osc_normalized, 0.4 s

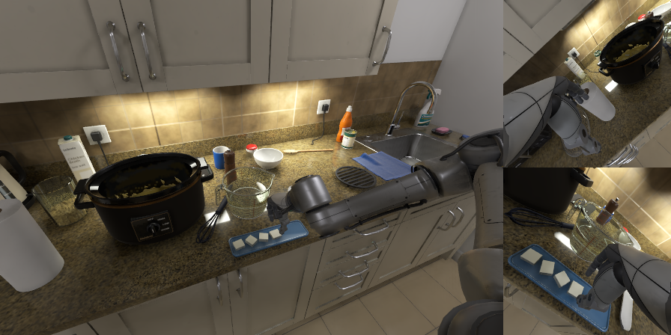R 569 -301 968, 0 0 -100, 100 3 0, 26, tips 14 21 134, 16 80 135, 7 47 80, -11 44 72. L 552 400 1231, 0 0 -100, -98 19 0, 89, tips 10 1 134, 25 -103 135, 7 -104 135, -11 -104 131. Base. Camera 138 -34 1497, 78 -33 -53, -38 -92 0

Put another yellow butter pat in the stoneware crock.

[-0.007, 0.005, -0.132, 0.004, 0.015, 0.014, 0.56, 0.003, 0.013, 0.000, 0.000, -0.006, -0.002, -0.001, 0.000, -0.008, 0.000, 0.000, -0.010, -0.002, 0.002, 0.000, 0.000, 0.000, 0.000, -0.71, 0.000, 0.000, 0.000, 0.000, 0.000, 0.000, 0.000, 0.000, 0.000, 0.000, 0.000, 0.000, 0.000, 0.000, 0.000]
